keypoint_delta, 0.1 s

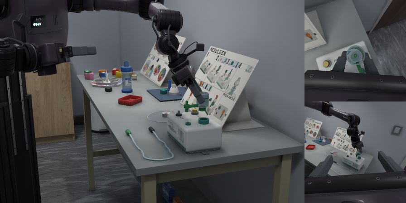R -194 156 1023, 71 7 70, 69 -26 -67, 110. L 158 342 1275, 54 84 -7, -15 1 -99, 39. Base. Camera 1312, 0 27 96, 100 1 0

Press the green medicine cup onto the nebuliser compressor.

R500500500500500501500500501 L503517493502499505500500487 B500500500
